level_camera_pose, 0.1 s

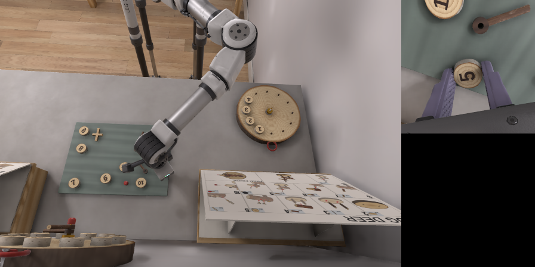R -98 754 180, 0 100 1, -58 -1 81, 33. Base. Camera 1558, 5 92 38, 100 -5 0
R476689295500600501442499581033 B500500500

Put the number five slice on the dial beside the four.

R476688295500600501442499582022
